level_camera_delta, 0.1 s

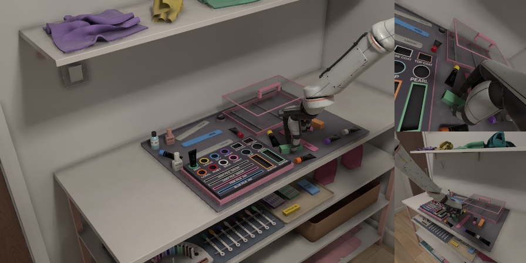R 299 890 1339, -1 100 0, -16 0 99, 8, tips 21 45 176, 22 85 178, 9 62 97, -14 57 86, -30 57 78. Base. Camera 931, -2 52 85, 100 5 0

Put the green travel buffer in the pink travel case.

R500500500500500500492t501515496i502486496m500500496r499501496l500501498
